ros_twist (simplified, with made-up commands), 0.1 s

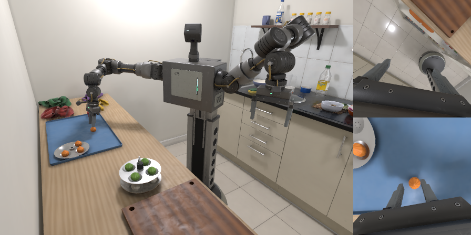R 466 -503 63, 20 -6 -98, -29 -96 0, 44. L 387 526 321, 0 0 -100, 0 -100 0, 110. Base. Camera 1187 655 643, -76 -52 -39, -57 82 0

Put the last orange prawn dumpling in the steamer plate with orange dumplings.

right_twist: {linear: {x: -0.006, y: -0.007, z: -0.004}, angular: {x: 0.00, y: 0.00, z: 0.00}}
right_gripper: {position: 0.044}
left_twist: {linear: {x: 0.000, y: 0.000, z: 0.000}, angular: {x: 0.00, y: 0.00, z: 0.00}}
left_gripper: {position: 0.110}
cmd_vel: {linear: {x: 0.000, y: 0.000}, angular: {z: 0.00}}
